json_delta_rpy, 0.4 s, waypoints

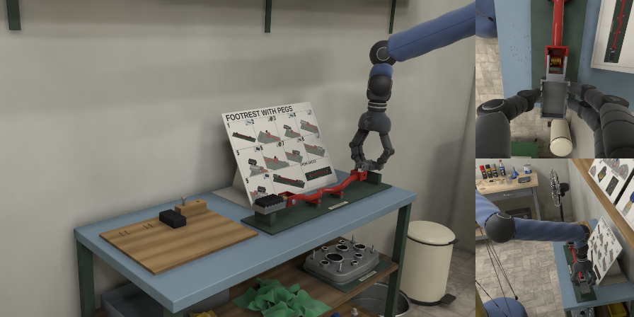R 564 -729 919, 1 1 -100, 95 -32 1, 44, tips 0 -34 176, 15 32 178, -15 32 178. Camera 231 864 1370, 45 -85 -28, -88 -48 3

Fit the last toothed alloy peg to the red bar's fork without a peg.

{"arm": {"position": {"x": 0.6, "y": -0.2, "z": -9.0}, "rotation": {"roll": -0.1, "pitch": 0.1, "yaw": 0.0}, "grip": 0.19, "thumb": {"thumb_x": 0.0, "thumb_y": 13.7, "thumb_z": -3.7}, "index": {"index_x": 0.0, "index_y": -11.5, "index_z": -2.6}, "middle": {"middle_x": 0.0, "middle_y": -11.6, "middle_z": -2.9}}}
